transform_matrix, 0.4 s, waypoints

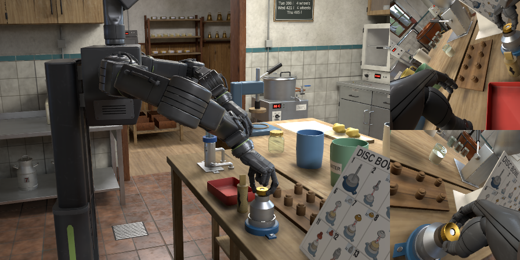R 454 -280 117, 0 0 -100, 87 -50 0, 26, tips 12 19 105, 20 58 105, 5 57 105, -9 36 47, -18 35 43. L 445 24 202, 0 0 -100, -87 50 0, 60, tips 13 -3 104, 20 -76 105, 6 -75 105, -9 -34 55, -18 -32 50. Base. Camera 157 -1349 546, 10 97 -23, 99 -11 -2
right matrix: 0.498 0.867 -0.002 0.454 0.867 -0.498 0.000 -0.280 -0.001 -0.002 -1.000 0.117; gripper: 0.026; thumb: 0.012 0.019 0.105; index: 0.020 0.058 0.105; middle: 0.005 0.057 0.105; ring: -0.009 0.036 0.047; little: -0.018 0.035 0.043
left matrix: -0.497 -0.868 0.002 0.445 -0.868 0.497 0.000 0.024 -0.001 -0.002 -1.000 0.202; gripper: 0.060; thumb: 0.013 -0.003 0.104; index: 0.020 -0.076 0.105; middle: 0.006 -0.075 0.105; ring: -0.009 -0.034 0.055; little: -0.018 -0.032 0.050
base: 0.000 0.000 0.000

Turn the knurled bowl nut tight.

right matrix: 0.153 0.988 -0.005 0.454 0.988 -0.153 -0.001 -0.278 -0.001 -0.005 -1.000 0.119; gripper: 0.028; thumb: 0.012 0.018 0.105; index: 0.020 0.060 0.106; middle: 0.005 0.058 0.105; ring: -0.008 0.034 0.048; little: -0.018 0.034 0.043
left matrix: -0.497 -0.868 0.003 0.445 -0.868 0.497 -0.001 0.025 0.000 -0.003 -1.000 0.202; thumb: 0.013 -0.003 0.105; ring: -0.009 -0.034 0.054
base: 0.000 0.001 0.000
